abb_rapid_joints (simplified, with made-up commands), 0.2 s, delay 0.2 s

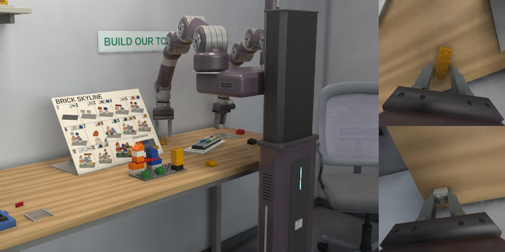R joints 26 88 11 37 7 34 -30, 571 -415 799, 17 0 -98, 2 100 0, 31. L joints -20 74 23 47 0 37 -17, 525 16 819, -1 0 -100, 60 80 0, 46. Torso joints 825. Base. Camera -1057 1357 1261, 71 -68 -19, -69 -72 -1
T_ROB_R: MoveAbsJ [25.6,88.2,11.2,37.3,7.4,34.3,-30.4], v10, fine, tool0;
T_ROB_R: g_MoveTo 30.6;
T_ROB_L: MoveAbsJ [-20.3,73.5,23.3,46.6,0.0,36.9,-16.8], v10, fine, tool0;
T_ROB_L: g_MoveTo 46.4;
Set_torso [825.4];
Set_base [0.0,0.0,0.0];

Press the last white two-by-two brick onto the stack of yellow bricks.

T_ROB_R: MoveAbsJ [25.6,88.3,11.3,37.2,7.4,34.1,-30.4], v10, fine, tool0;
T_ROB_R: g_MoveTo 0.4;
T_ROB_L: MoveAbsJ [-20.1,78.5,22.0,43.3,0.2,36.0,-16.7], v100, fine, tool0;
Set_base [0.1,-0.1,0.0];
